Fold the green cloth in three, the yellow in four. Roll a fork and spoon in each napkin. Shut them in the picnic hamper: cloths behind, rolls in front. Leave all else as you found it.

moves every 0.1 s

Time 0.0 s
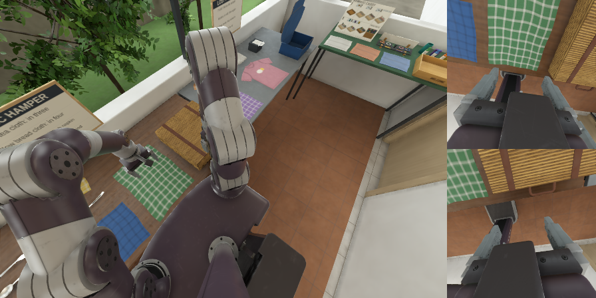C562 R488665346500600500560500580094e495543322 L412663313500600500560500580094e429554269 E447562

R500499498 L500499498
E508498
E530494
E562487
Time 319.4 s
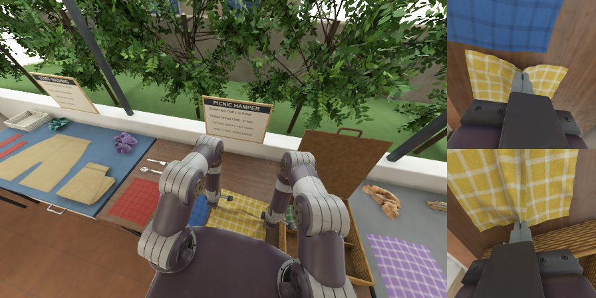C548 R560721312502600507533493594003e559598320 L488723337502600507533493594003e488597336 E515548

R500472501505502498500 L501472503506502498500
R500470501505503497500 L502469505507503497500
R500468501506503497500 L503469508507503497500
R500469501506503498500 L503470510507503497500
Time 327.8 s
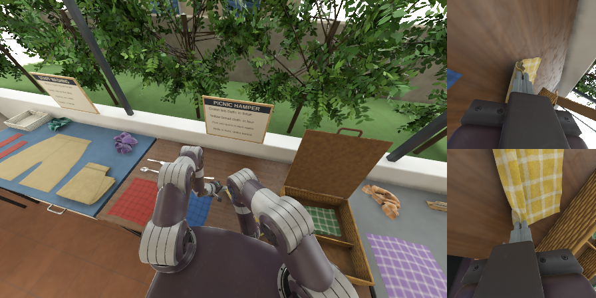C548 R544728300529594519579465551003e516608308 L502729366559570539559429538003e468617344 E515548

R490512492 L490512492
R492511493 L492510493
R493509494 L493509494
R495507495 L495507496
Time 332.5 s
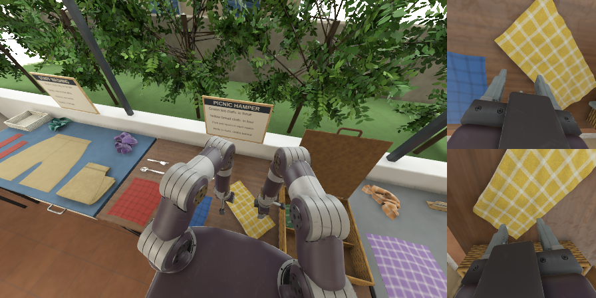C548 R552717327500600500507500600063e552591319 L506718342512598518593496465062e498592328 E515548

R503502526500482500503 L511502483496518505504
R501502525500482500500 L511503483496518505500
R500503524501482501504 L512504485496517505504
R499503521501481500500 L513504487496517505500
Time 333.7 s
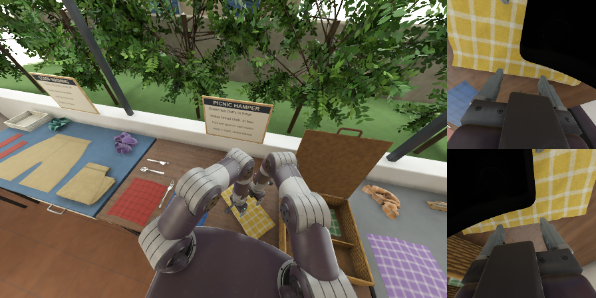C548 R547725348500600500446499584076e549603323 L520726332500600500555500416076e512600322 E515548

hold
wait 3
L499499499
hold
hold
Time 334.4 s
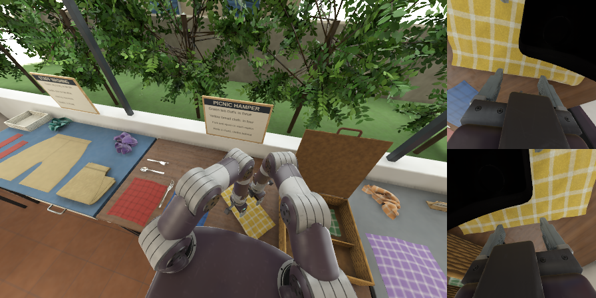C548 R547725348500600500446499584076e549603324 L520726332500600500555500416076e512600322 E515548

R498505498 L499506499
R497511497 L498512498
R496516497 L498516498
R495518497 L498518499
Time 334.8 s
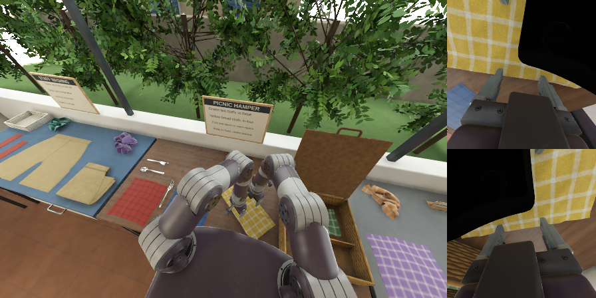C548 R546729348500600500446500584076e548607324 L520731332500600500555500416076e512604323 E515548

R496517497 L499517499
R498515498 L499514499
R499512499 L499512499
R500510499 L499510499
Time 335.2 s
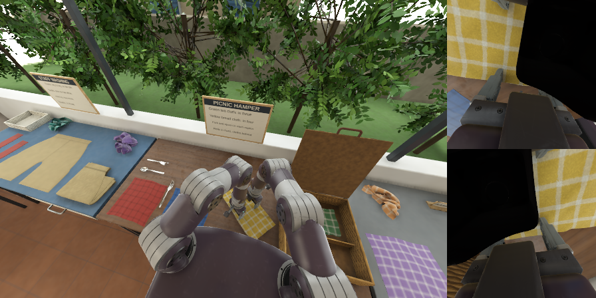C548 R545736347500600500446500584076e547613324 L519737332500600500555500416076e512611323 E515548

R500507499 L500508499
R500504499 L500505499
R500503499
hold
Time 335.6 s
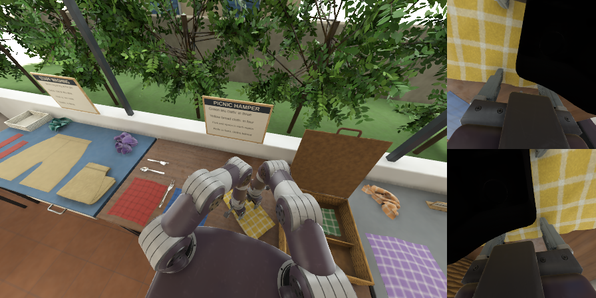C548 R546738348500600500446500584076e547615325 L519739332500600501555500416076e513612324 E515548

hold
R500503499501500500490 L500504499500500501490
R500503499501500500490 L500504499500500501490
R499503499501500501503
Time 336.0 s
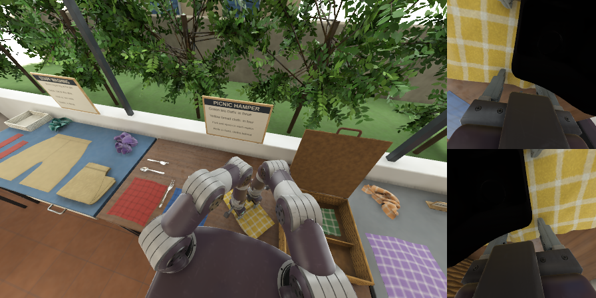C548 R546737348501600500446500584066e547615325 L519739332500600500555500416066e512612324 E515548

L500504501500500500503
R500503499500499501490 L500504501500500500495
R500503499500500501490
hold
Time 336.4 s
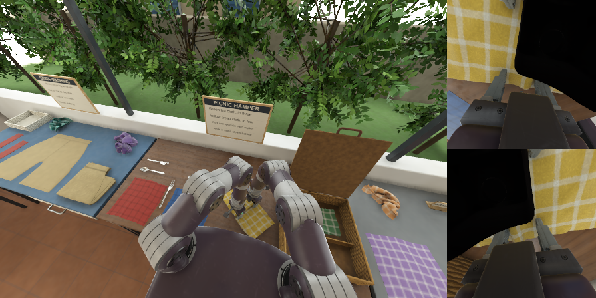C548 R546737348500600500446500584060e547615325 L519739332500600500555500417061e513612325 E515548

hold
R499503499501499500494 L500504500500500500492
hold
R499503499500500501500
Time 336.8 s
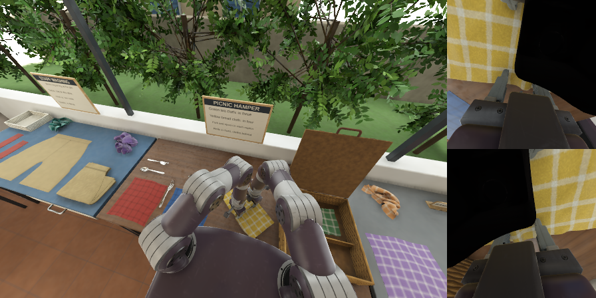C548 R546737348501600501445500584054e547615325 L519739332500600500555500417054e513612325 E515548

hold
R499503499500500501493 L500504501500500500493
hold
hold
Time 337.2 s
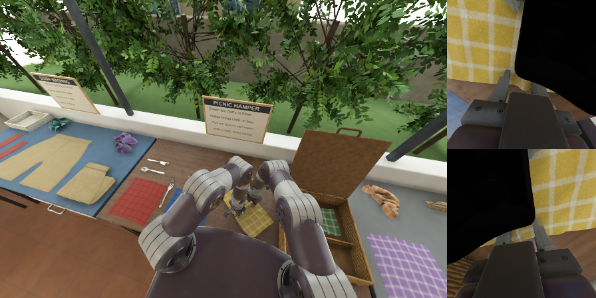C548 R546737348500600500446500584047e547615325 L519739332500600500555500417047e513612325 E515548

hold
R500503499501500500492 L500504500500500500492
hold
hold
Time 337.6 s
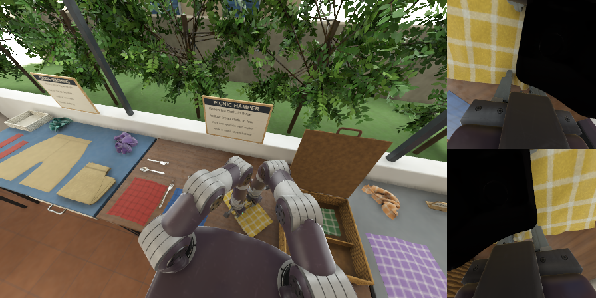C548 R546737348501600501446500584039e547615325 L519739332500600500555500417039e513612325 E515548

R499503499500500501500
hold
hold
R499503499500500501493 L499504500500501500493
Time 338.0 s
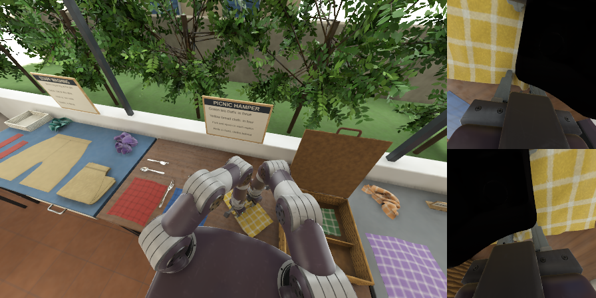C548 R546737348500600501446500584039e547615325 L519739332500600500555500417039e513612325 E515548

hold
hold
hold
R500503500500500500493 L499504500500500500493
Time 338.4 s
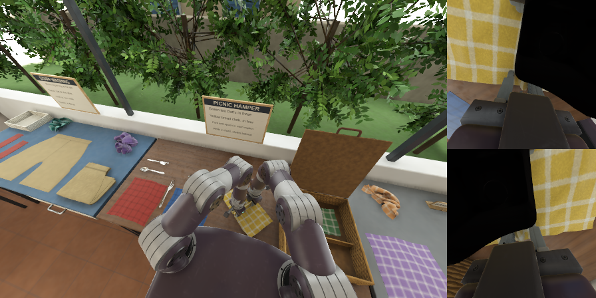C548 R546737348500600500446500584033e547615325 L519739332500600500555500416033e513612325 E515548

hold
R499503499500500500492 L500504500500500500492
hold
R500503499500500501493 L500504500500500500492
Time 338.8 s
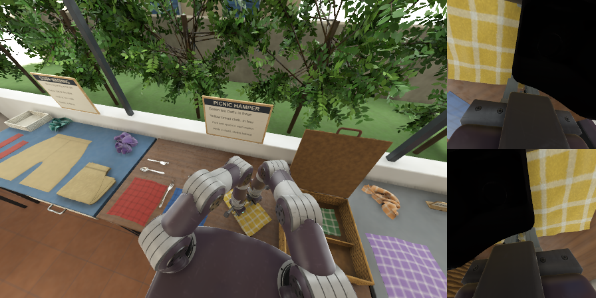C548 R546737348500600500446500584019e547615325 L519739332500600500555500416019e513612325 E515548

hold
R500503499500499500493 L499504499500500500493
R500503499500500500494 L499504499500500500493
R500504499500500500500 L499505499500500500495
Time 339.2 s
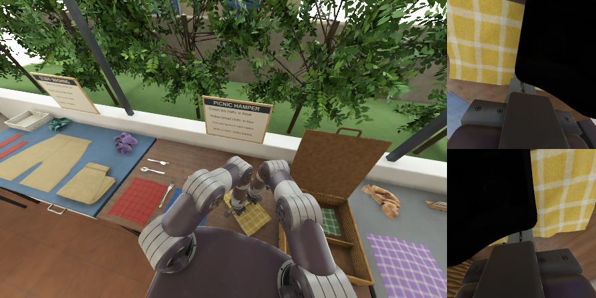C548 R546737348500600501446499584009e547615325 L520739332500600500555500416010e513612325 E515548

L499505499500500500495
R500503499500500500495 L499505499500500501495
hold
R500504498
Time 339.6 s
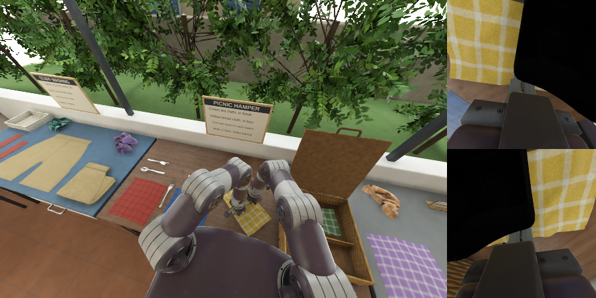C548 R546737349499600501446499584007e548615325 L520739333500600501555501417010e512612324 E515548

hold
hold
R500503498 L499502499
R500500498 L499499499
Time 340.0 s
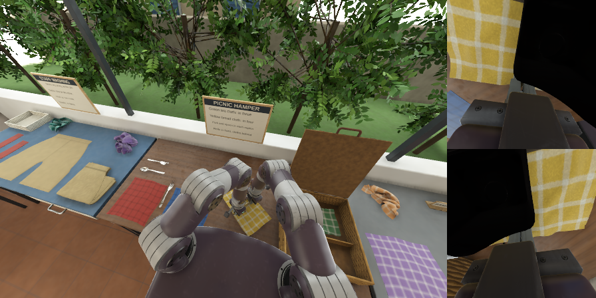C548 R546737349500600501446499584007e547614325 L520738332500600501555501417009e512612323 E515548

R500494498 L499494499
R500488499 L499488499
R500481499 L499482499
R500477498 L500477498
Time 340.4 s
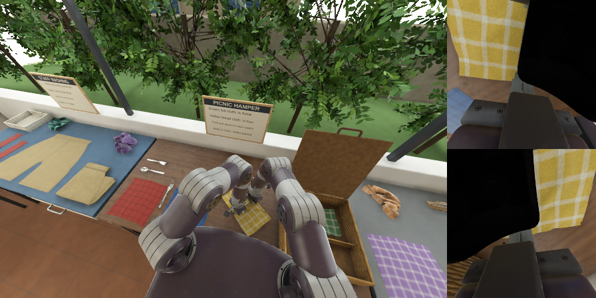C548 R545732347500600501446499584006e547609324 L519734331499600500555501416005e511607321 E515548

R499478498 L500478498
R499481499 L499481498500500500490
R500487499 L499487499
R500492499 L500492500
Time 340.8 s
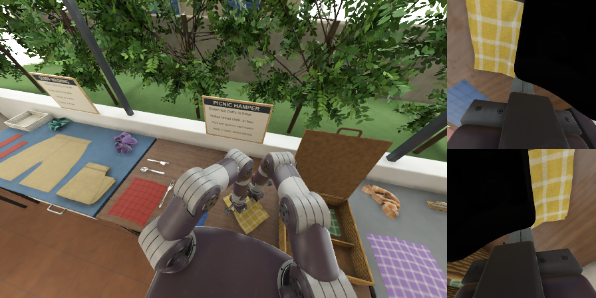C548 R545724347500600501446499584006e547602323 L519726332500600501555501416004e511599322 E515548

R500496500
L500498499
hold
hold
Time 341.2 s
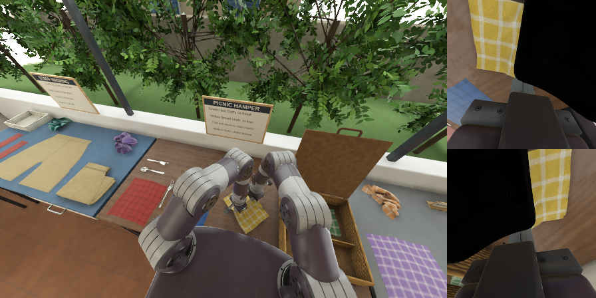C548 R545723347500600501446499584006e547601323 L519725331500600500555501416004e511598321 E515548

L499500499
hold
hold
R499500499 L499500499
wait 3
R500493500503500500500 L500494499
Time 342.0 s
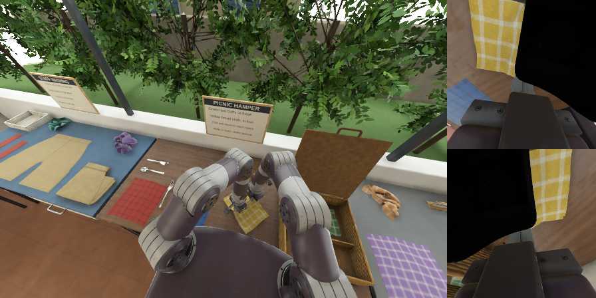C548 R545723347500600501446499584006e547601323 L519725331500600500555501416004e511599321 E515548

R500486500505500500500 L499487499
R500480499507500500500 L499481499
R500478498509500500500 L499478499
R500476499510500501500 L499476499
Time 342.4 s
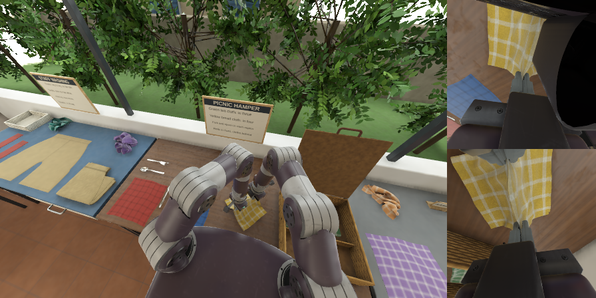C548 R545715347499599512446489583006e547593321 L519717332500600501555501417004e510592321 E515548

R500475500510501501500 L500475499501501501500
R501474499510502501500 L500475500503503502500
R503474499510504501500 L500474501505504503500
R504473499510505502500 L501473503506505504500
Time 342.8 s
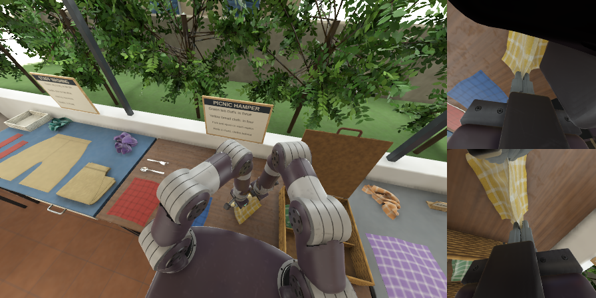C548 R546705347498596527450476583006e548583317 L519706332497600506551506414004e507583315 E515548

R505473498510505502500 L501473504506505504500
R505474498510506502500 L502474504507506504500
R506476497509508502500 L502476505508508504500
R508477497508510503500 L503477507509510503500
